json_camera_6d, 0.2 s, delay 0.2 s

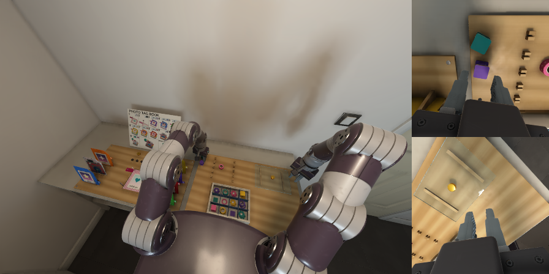R 465 212 731, 0 66 75, 61 59 -52, 20. L -31 148 952, 1 67 75, 92 29 -27, 39. Base. Camera 1712, 0 -67 -74
{"right": {"position": [0.465, 0.212, 0.731], "rotation": [0.789, -0.461, 0.407, 0.615, 0.589, -0.525], "gripper": 0.020}, "left": {"position": [-0.031, 0.148, 0.952], "rotation": [0.398, -0.686, 0.609, 0.918, 0.293, -0.269], "gripper": 0.039}, "base": [0.000, 0.000, 0.000]}

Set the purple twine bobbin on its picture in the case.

{"right": {"position": [0.465, 0.212, 0.731], "rotation": [0.789, -0.461, 0.407, 0.615, 0.589, -0.525], "gripper": 0.020}, "left": {"position": [-0.030, 0.166, 0.970], "rotation": [0.397, -0.687, 0.609, 0.918, 0.293, -0.268], "gripper": 0.039}, "base": [0.000, 0.000, 0.000]}
